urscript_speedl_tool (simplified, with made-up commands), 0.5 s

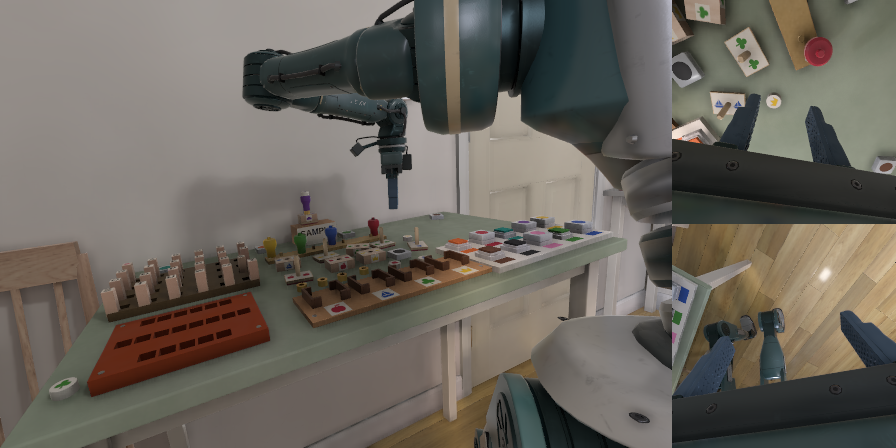R 717 -24 521, 0 100 0, 93 0 -36, 110. L 131 115 766, -3 100 2, 21 -1 98, 48. Base. Camera 211, -2 20 98, 100 10 0

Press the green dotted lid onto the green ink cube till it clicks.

right: speedl(in_tool([0.000, 0.000, 0.000, 0.00, 0.00, 0.00]), a=5)
right: rq_move(0)
left: speedl(in_tool([0.143, 0.065, 0.005, 0.03, -0.03, -0.70]), a=5)
left: rq_move(144)
set_base([0.000, 0.000, 0.000])
